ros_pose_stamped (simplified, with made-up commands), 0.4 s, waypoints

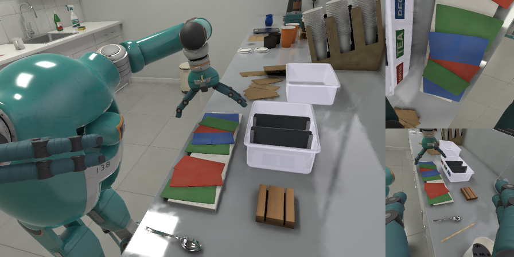R 308 -273 293, 41 87 -29, 91 -34 25, 126, tips 0 -75 146, 12 74 147, -12 74 147. L 399 195 111, 16 5 -99, -96 -24 -17, 126, tips 0 102 126, 12 -102 129, -12 -102 129. Base. Camera 575 -499 482, -28 81 -51, 96 29 -8
right_pose: {position: {x: 0.3085, y: -0.2734, z: 0.2935}, orientation: {x: -0.614, y: -0.519, z: -0.540, w: 0.249}}
right_gripper: {position: 0.1261}
right_thumb: {thumb_x: 0.0000, thumb_y: -0.0749, thumb_z: 0.1456}
right_index: {index_x: 0.0115, index_y: 0.0736, index_z: 0.1467}
right_middle: {middle_x: -0.0115, middle_y: 0.0736, middle_z: 0.1467}
left_pose: {position: {x: 0.3987, y: 0.1953, z: 0.1112}, orientation: {x: -0.784, y: 0.614, z: -0.048, w: 0.070}}
left_gripper: {position: 0.1261}
left_thumb: {thumb_x: 0.0000, thumb_y: 0.1016, thumb_z: 0.1259}
left_index: {index_x: 0.0115, index_y: -0.1018, index_z: 0.1290}
left_middle: {middle_x: -0.0115, middle_y: -0.1019, middle_z: 0.1288}
base: {forward: 0.0000, left: 0.0000, turn_left: 0.000}

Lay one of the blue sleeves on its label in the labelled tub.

right_pose: {position: {x: 0.3081, y: -0.2737, z: 0.2924}, orientation: {x: -0.614, y: -0.519, z: -0.540, w: 0.249}}
left_pose: {position: {x: 0.3987, y: 0.1953, z: 0.0992}, orientation: {x: -0.784, y: 0.614, z: -0.049, w: 0.070}}
left_thumb: {thumb_x: 0.0000, thumb_y: 0.0897, thumb_z: 0.1357}
left_index: {index_x: 0.0115, index_y: -0.0885, index_z: 0.1371}
left_middle: {middle_x: -0.0115, middle_y: -0.0891, middle_z: 0.1368}
base: {forward: -0.0004, left: -0.0003, turn_left: 0.000}
